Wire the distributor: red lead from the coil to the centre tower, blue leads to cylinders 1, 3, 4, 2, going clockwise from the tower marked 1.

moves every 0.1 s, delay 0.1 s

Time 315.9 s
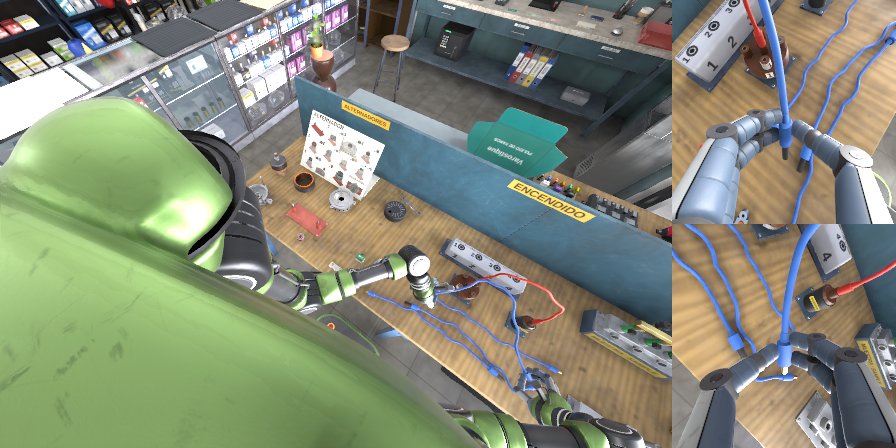C563 R647710224533575557579445527009t500487644i512513646m488513646e556657204 L591708288562578506488517402007t500515643i512492645m488490646e475657277

R480478543524510501500 L525477532499489481500
R480478542524510502500 L526477532500489482500
R480478543524510503500 L526478532500490482500
R480478543523509503500 L527478532501490483500
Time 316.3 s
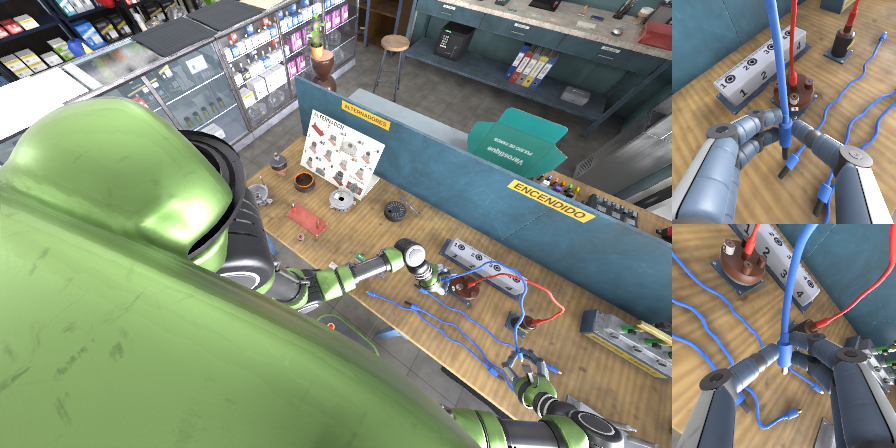C563 R641703239540559570581441503009t500487644i512513646m488513646e547658204 L600701299576564513503516401007t500515643i512492645m488490646e476657278

R480479543523509504500 L527478532501490483500
R480478543523509505500 L527477532501489484500
R479478544524508506500 L527477532501489485500
R479478544524508506500 L528476532502489486500
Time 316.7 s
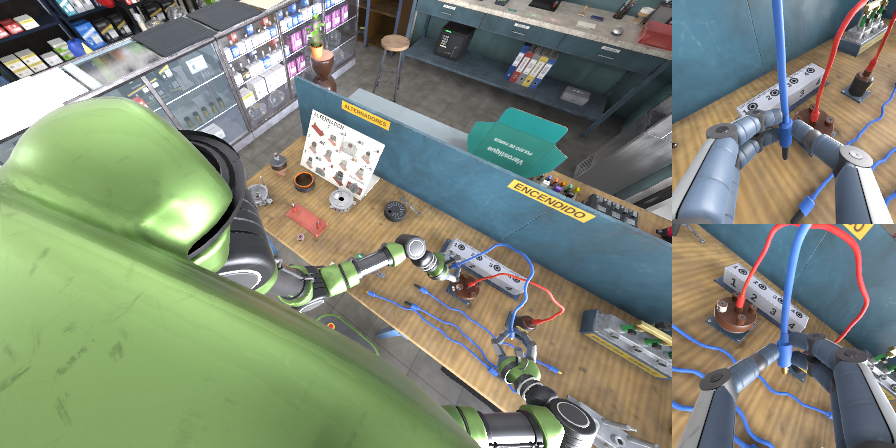C563 R636696253546542578582446480009t500487644i512513646m488513646e538657204 L610694309585549522517514402007t500515643i512492645m488490646e480656280

R479478545524507507500 L528476532502488486500
R479478545523507508500 L529476533502488487500
R479477546523506509500 L529476533502488487500
R479476547523506510500 L530476534503487488500
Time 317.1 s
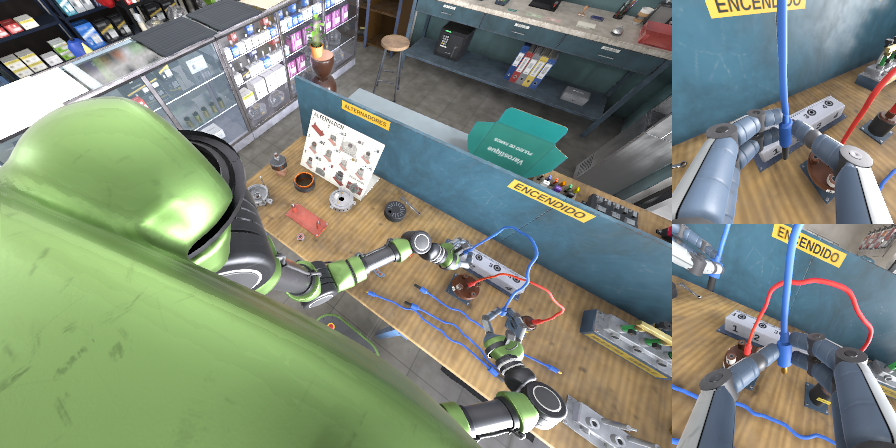C563 R630688268551525582583460461009t500487644i512513646m488513646e532656201 L619686320588535533531512406007t500515643i512492645m488490646e486654283

R478476548523505511500 L530475534503487489500
R479478545520504511500 L528476532503487490500
R482481540517503510500 L525479528502489492500
R486486529512502507500t500519491 L517485520501492495500
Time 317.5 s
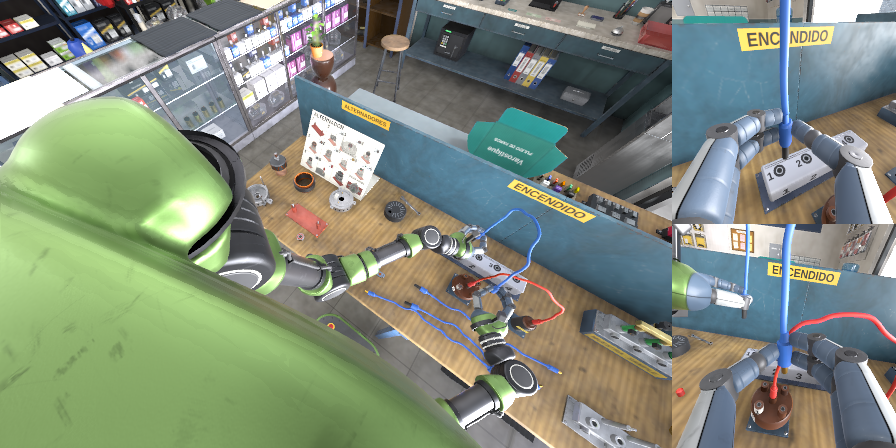C563 R624681283555511583583481448009t500487644i512513646m488513646e529655196 L629678331586523546545509411007t500514643i512492645m488490646e495651287

L510491511
Rt500516493i500485494m500483493 L503495504
R497498501t500512495i500488495m500486494 L500497500500499499500
R498498500501500500500
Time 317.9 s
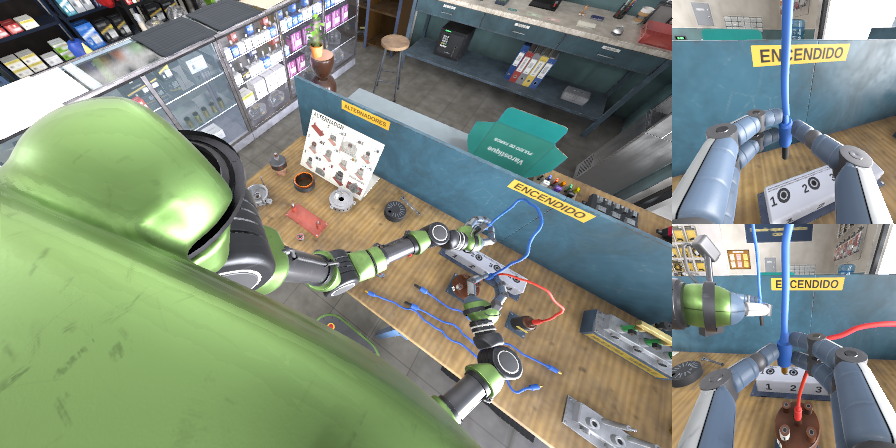C563 R621677290556505583583492445009t500487644i512513646m488513646e530655193 L634675336583519552552508415007t500514643i512492645m488490646e500649288

Rt500513495 L498499499
hold
hold
R499500500 L499500500
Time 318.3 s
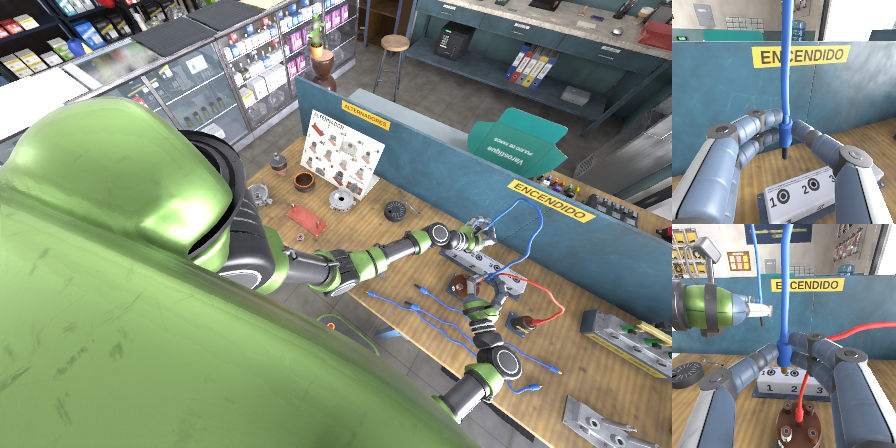C563 R621677291556505583583492445010t500486645i512513646m488512646e531655194 L634675336583518553552507415007t500514643i512492645m488490646e500649288

R499503499e501504501 L499503500e501503501
R499509499e501510501 L499509500e501510501
R499517499e501519501 L499517499e501518500
R499525500e501525501 L499525499e501524500
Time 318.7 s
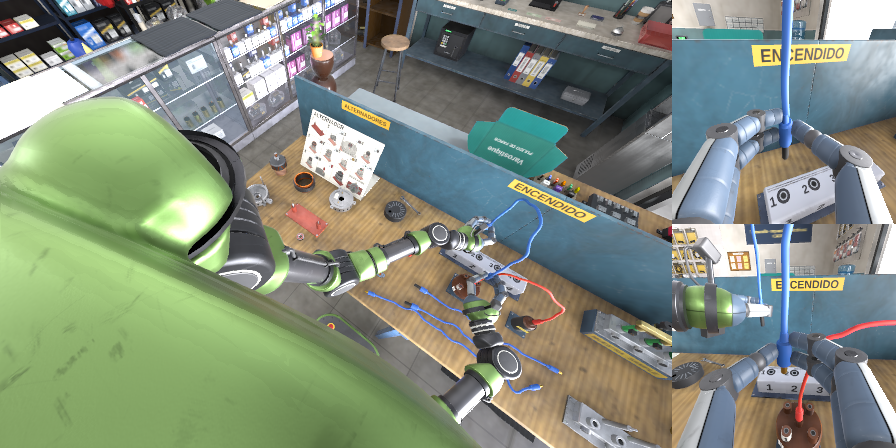C563 R621677291556505583583492445010t500486645i512513646m488512646e531655194 L634675336583518553552507415007t500514643i512492645m488490646e500649288

R499532500e502528501 L499531499e501527501
R499534500e502529501 L499533500e501528501
R499532500e501529501 L499531500e501528501
R499529499e501529501 L498528500e501528501
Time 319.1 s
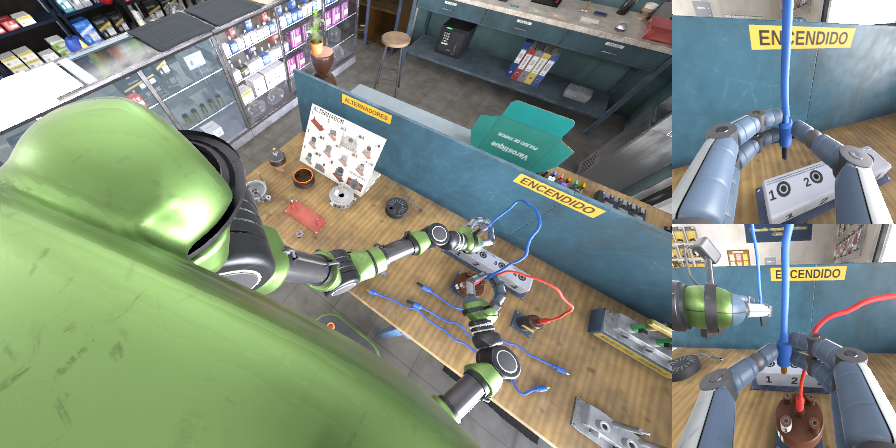C563 R621679291556505583583492445010t500486645i512513646m488512646e531655194 L634676336583518553552507415007t500514643i512492645m488490646e500649288

R499527499e501528500 L498527499e500528500
R498527499e501528500 L498527499e500528500
R498527500e501528500 L499527499e501528500
R499526500e501528500 L499526499e501528500
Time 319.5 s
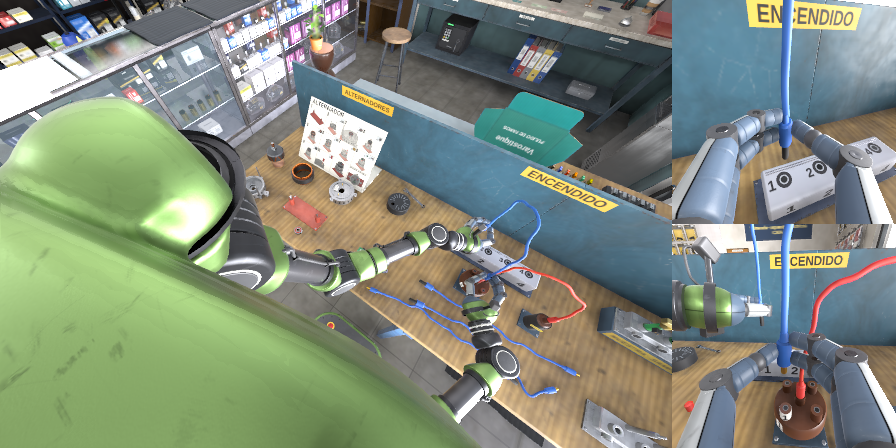C563 R621679290556505583583492445010t500486645i512513646m488512646e531655194 L634676336583518553552507415007t500514643i512492645m488490646e500649288

R499527500e501528500 L499527500e501528501
R499526500e501528500 L499526500e501528500
R499527499e501528500 L499527500e501528501
R499526499e500528500 L499526500e501528500
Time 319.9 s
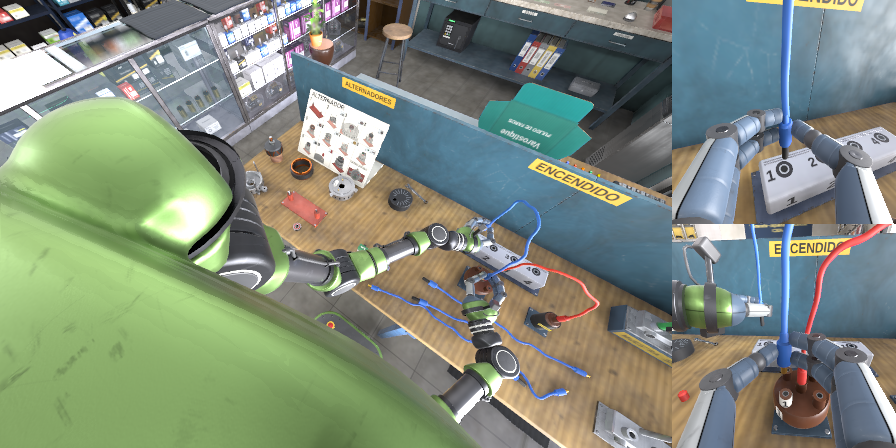C563 R621679291556505583583492445010t500486645i512513646m488512646e531655194 L634677336583518553552507415007t500514643i512492645m488490646e500649288

R499523499e500528500 L499523499e500528500
R499516500e500524500 L499516499e499524500
hold
hold
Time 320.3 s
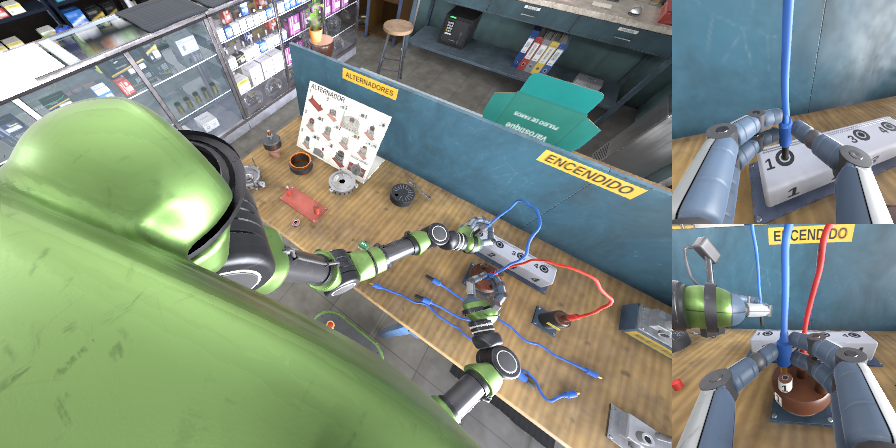C563 R621678290556505583583492445010t500486645i512513646m488512646e531655194 L634676336583518553552507415007t500514643i512492645m488490646e500649288

hold
R498501499
hold
L498500500
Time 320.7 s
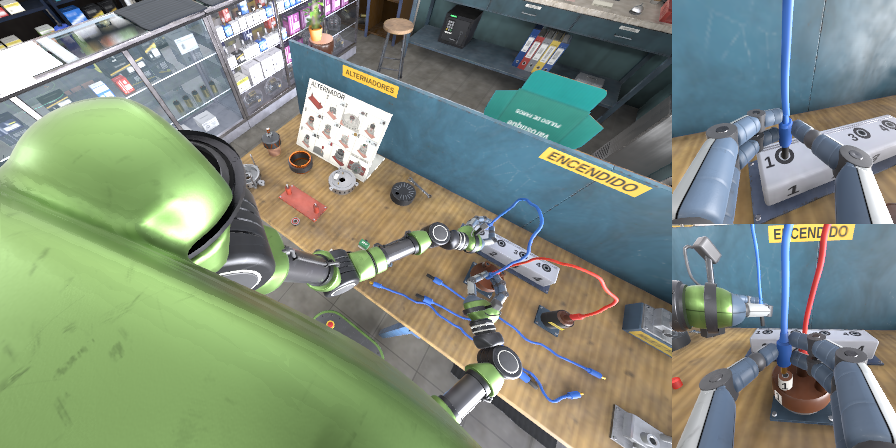C563 R621677291556505583583492445010t500486645i512513646m488512646e531655194 L634675336583518553552507415007t500514643i512492645m488490646e500649288

hold
R501501502500498499500 L501502501501500500500
R504503506501497498500 L505505503502500499500
R508505509501496497500 L508508506
R509508511501496497500 L510510508502501499500
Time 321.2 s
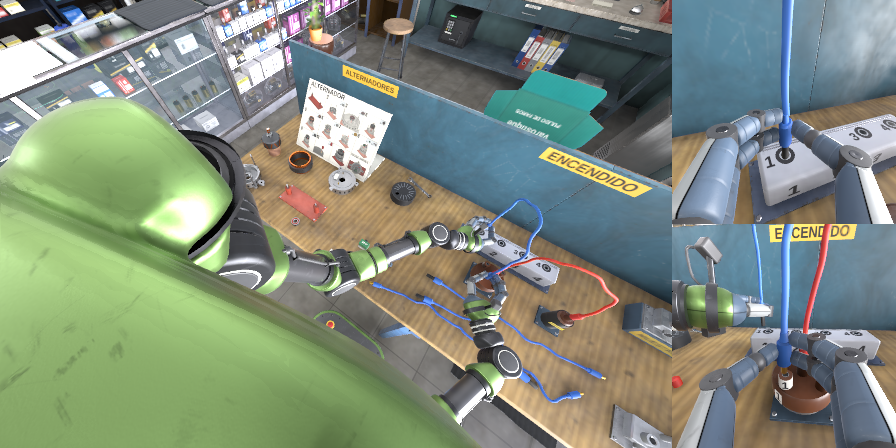C563 R622678291555504584584492446010t500486645i512513646m488512646e532655194 L635675336583518553552508415007t500514643i512492645m488490646e501649289

R507507509 L508509507
hold
R500501502
Li500516493m500518492
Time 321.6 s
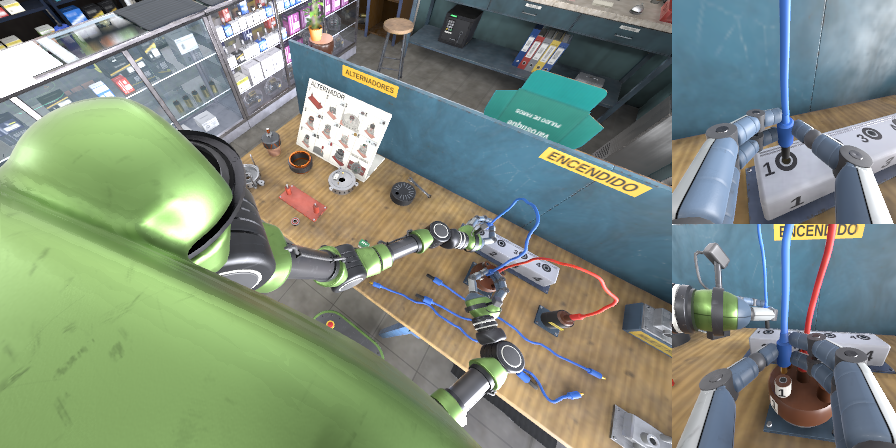C563 R624680294552502585585490448010t500486645i512513646m488512646e536656197 L638678338584516552552509415008t500515644i512491646m488489646e505646291

hold
hold
hold
hold
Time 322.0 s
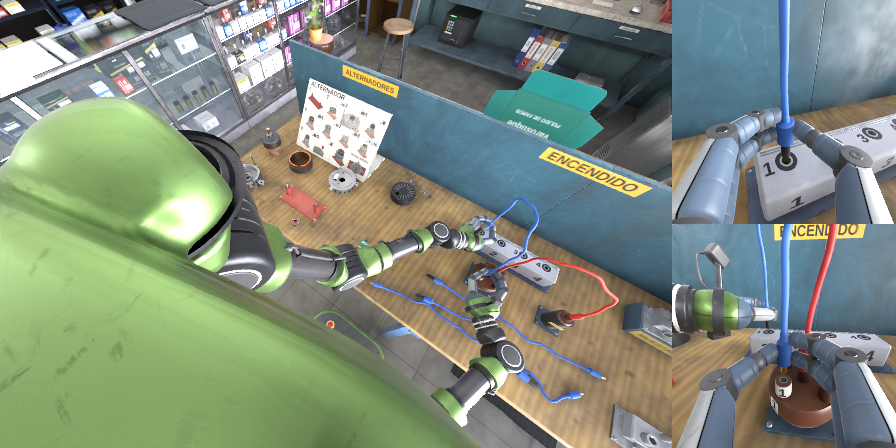C563 R624680294552502585585490449010t500486645i512513646m488512646e537656197 L638678339584516552552509415010t500516644i512490646m488488647e505646291

R499500500
R498502499499500500500
R498504499
R498506499
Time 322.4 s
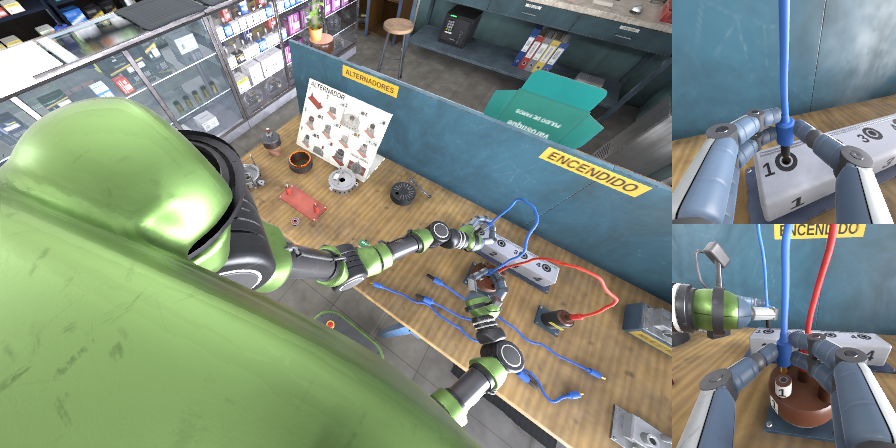C563 R624680294552503585585490449010t500486645i512513646m488512646e537656197 L638678339584516552552509415011t500517644i512490646m488487648e505646291

R498507500 Lt500479491i500517492
R499507500
R499507500
R499507499
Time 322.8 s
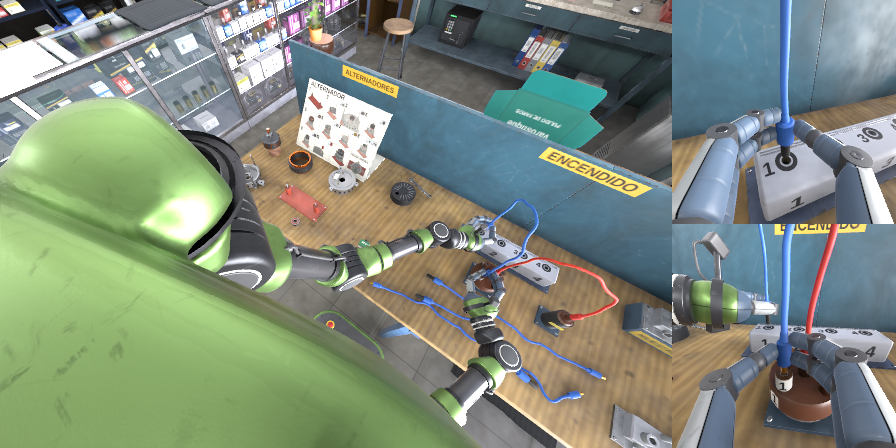C563 R624683294552503585585490449010t500486645i512513646m488512646e537656197 L638678339584516552552509415011t500517644i512490646m488487648e505646291

R498507499
R498507499
R498508500t500516493i500487494m500485493
R499509500t500518492i500485493m500483492
